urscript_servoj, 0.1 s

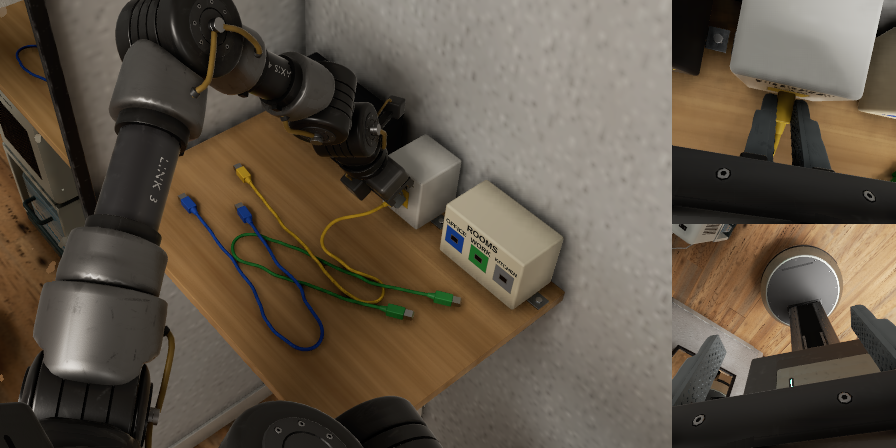R joints 155 -3 -98 101 -57 60 -152, 313 51 364, 0 0 -100, 0 -100 0, 110. L joints -15 120 -38 93 -16 3 -36, 390 777 59, 37 30 -88, 63 -78 0, 14. Torso joints 725. Camera 275 -159 1002, 2 68 -73, 100 -2 2
servoj([2.6974, -0.0464, -1.7090, 1.7674, -0.9908, 1.0460, -2.6456]) # right
rq_move(0) # right
servoj([-0.2561, 2.0876, -0.6697, 1.6256, -0.2763, 0.0608, -0.6319]) # left
rq_move(223) # left
set_torso([0.725])

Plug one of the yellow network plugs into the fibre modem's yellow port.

servoj([-0.2644, 2.0845, -0.6605, 1.6193, -0.2786, 0.0631, -0.6316]) # left
rq_move(190) # left
